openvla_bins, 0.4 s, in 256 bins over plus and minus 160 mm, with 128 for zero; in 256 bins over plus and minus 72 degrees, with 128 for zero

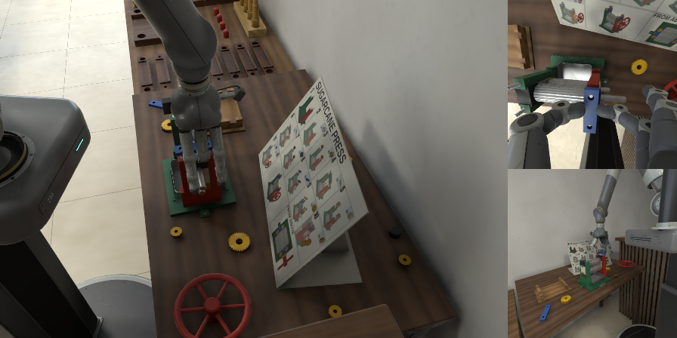R -122 -49 926, -4 62 78, 26 77 -59, 16, tips 0 -23 158, 30 95 176, 0 17 160, -30 107 171. Base. Camera 845, 0 -69 -73

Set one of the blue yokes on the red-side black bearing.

128 136 137 128 128 128 2 128 128 128 128 128 128 128 128 128 128 128 128 128 128 128
